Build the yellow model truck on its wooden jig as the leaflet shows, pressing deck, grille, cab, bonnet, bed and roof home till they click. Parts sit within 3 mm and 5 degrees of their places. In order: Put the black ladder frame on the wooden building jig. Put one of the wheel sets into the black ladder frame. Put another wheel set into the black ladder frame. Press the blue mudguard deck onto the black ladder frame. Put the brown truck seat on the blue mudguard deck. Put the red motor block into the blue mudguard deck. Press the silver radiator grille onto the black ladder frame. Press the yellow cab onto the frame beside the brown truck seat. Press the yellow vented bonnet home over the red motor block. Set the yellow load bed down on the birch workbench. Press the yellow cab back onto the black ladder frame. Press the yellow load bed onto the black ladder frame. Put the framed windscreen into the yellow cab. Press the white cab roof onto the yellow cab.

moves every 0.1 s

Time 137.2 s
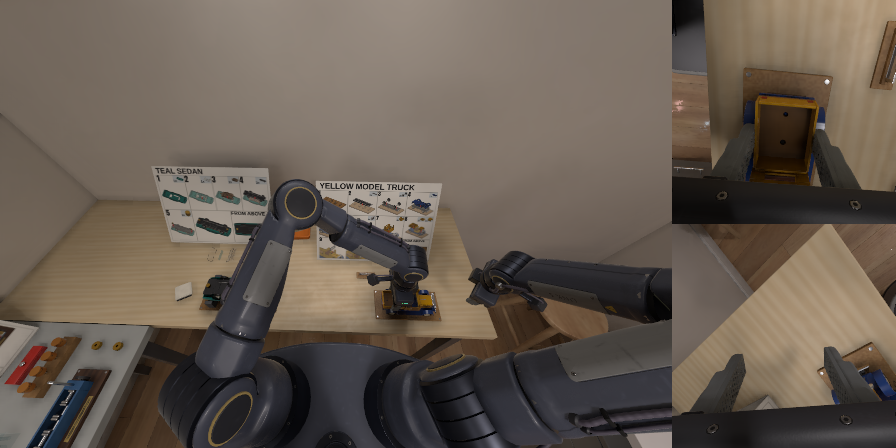C551 R601666321519595524443531424072e597546261 L543684321499600500503500600051e477584329

L499506499
L499504499
L499504499
L499505499
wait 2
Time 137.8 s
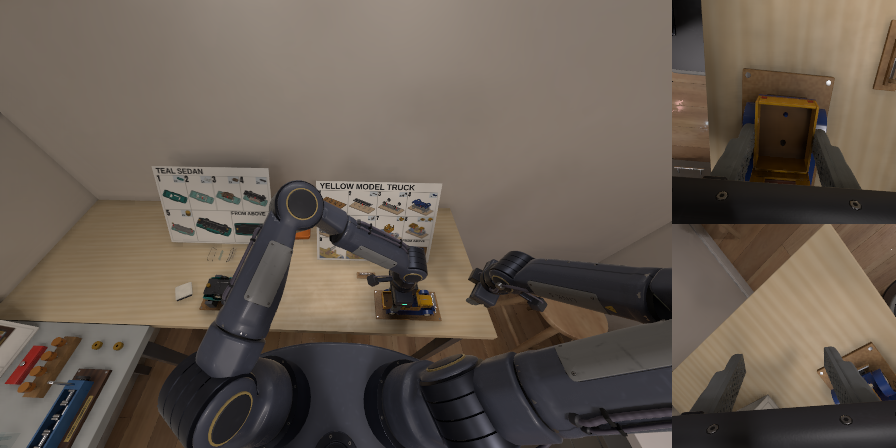C551 R601666321519595524443531424072e597547262 L543685321500600500503500600051e477585329

L499500499
L499496499
L499495499
L499496499
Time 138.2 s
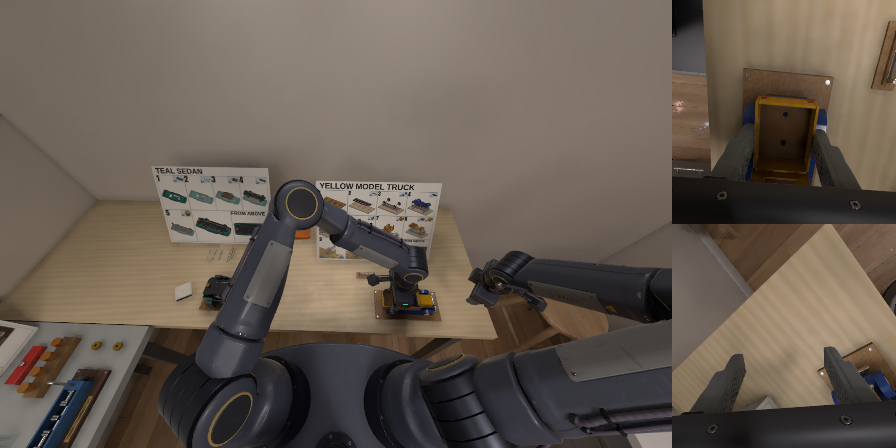C551 R601666321519595524443531424072e597546261 L543684321499600500503500600051e477584329

hold
hold
L499501499
L499503499500500500515
L499502499500500500513
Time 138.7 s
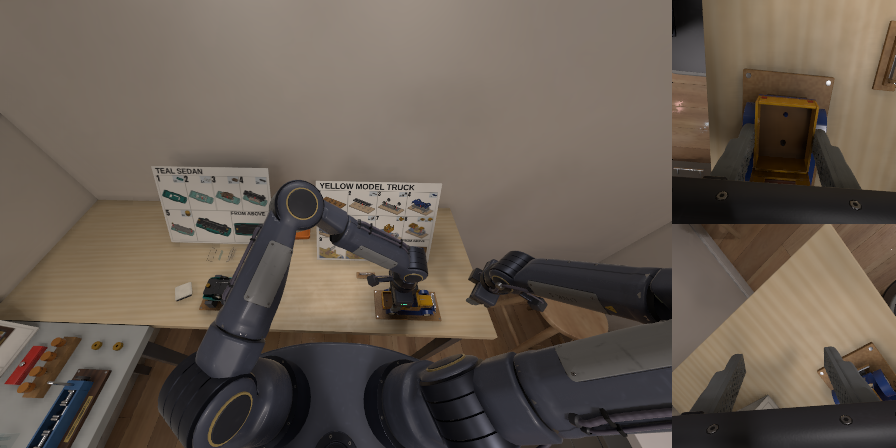C551 R601666321519595524443531424072e597546261 L543685321499600500503500600051e477585329

hold
hold
hold
hold
